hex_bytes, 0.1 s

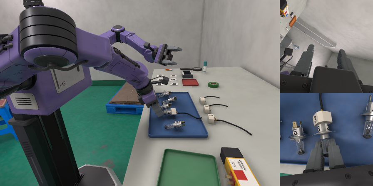R 60 347 605, 42 90 13, 7 11 -99, 15. L 147 129 702, 43 -7 -90, 39 -89 25, 52. Camera 382, -3 38 92, 100 7 0

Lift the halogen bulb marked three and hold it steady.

8187FB784800800800FF57F47E38227F07D4833716
